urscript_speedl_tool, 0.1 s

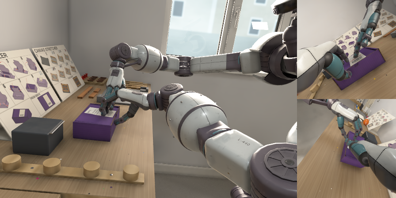R -115 324 966, 7 100 5, -20 7 -98, 34, tips 73 128 92, 37 178 119, 3 187 128. L -110 313 785, -58 81 11, 79 59 -14, 37, tips 21 -29 153, 30 -86 155, 5 -87 155. Base. Camera 1227, 3 28 96, 99 -10 0

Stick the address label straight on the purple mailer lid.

speedl(in_tool([0.085, -0.015, 0.001, 0.00, 0.00, 0.00]), a=5) # right
rq_move(214) # right
set_thumb([0.000, 0.000, 0.000]) # right
set_index([0.000, 0.000, 0.000]) # right
set_middle([0.015, -0.006, 0.009]) # right
speedl(in_tool([0.000, 0.000, 0.000, 0.00, 0.00, 0.00]), a=5) # left
rq_move(180) # left
set_thumb([0.000, 0.000, 0.000]) # left
set_index([0.000, 0.000, 0.000]) # left
set_middle([0.000, 0.000, 0.000]) # left
set_base([0.000, 0.000, 0.00])
